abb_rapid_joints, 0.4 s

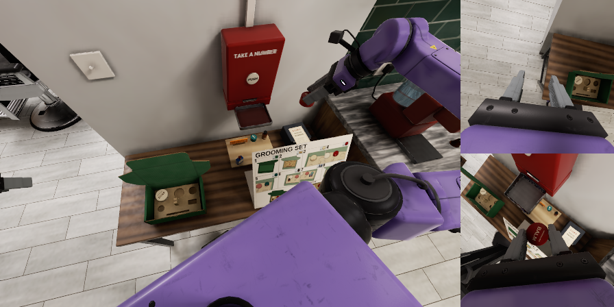R joints 76 127 113 123 98 84 -59, 343 -479 453, 43 28 -86, 50 -86 -3, 44. L joints 139 67 32 99 89 60 -15, 572 385 365, 40 -14 -91, -34 -94 0, 50. Torso joints 831. Base. Head -32 60. Camera 107 -35 830, 43 -27 -86, -53 -85 0
T_ROB_R: MoveAbsJ [76.2,127.5,112.8,122.5,97.7,83.6,-58.8], vmax, fine, tool0;
T_ROB_R: g_MoveTo 44.5;
T_ROB_L: MoveAbsJ [138.7,66.7,32.0,99.0,88.9,60.0,-14.6], vmax, fine, tool0;
T_ROB_L: g_MoveTo 50.2;
Set_torso [830.8];
Set_base [0.0,0.0,0.0];
Set_head [-32.0,59.6];

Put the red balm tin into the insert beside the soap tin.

T_ROB_R: MoveAbsJ [72.8,115.7,125.7,135.4,90.6,85.2,-28.8], vmax, fine, tool0;
T_ROB_R: g_MoveTo 34.5;
T_ROB_L: MoveAbsJ [138.7,66.7,32.0,98.9,89.0,60.1,-14.7], vmax, fine, tool0;
Set_head [-31.8,59.6];
